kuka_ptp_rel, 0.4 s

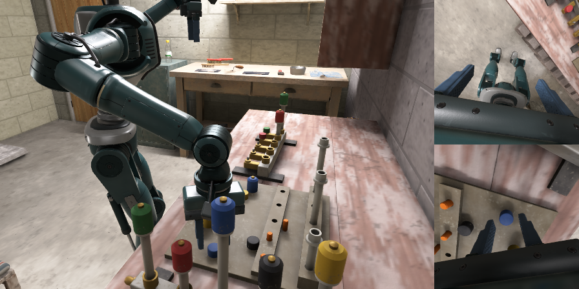R joints 90 110 -117 86 -88 64 -109, 201 -652 47, 0 0 -100, -100 7 0, 42. L joints 120 28 -81 115 -56 98 -88, 301 59 389, 0 0 -100, 0 -100 0, 110. Torso joints 482. Base. Camera 96 -1094 458, 23 89 -40, 97 -25 0

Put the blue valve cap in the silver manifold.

R: PTP_REL {A1 -0.58, A2 -1.82, A3 -3.39, A4 -1.51, A5 1.48, A6 -3.86, A7 -0.47}
L: PTP_REL {A1 0.01, A2 0.06, A3 0.02, A4 0.07, A5 0.01, A6 -0.01, A7 0.01}
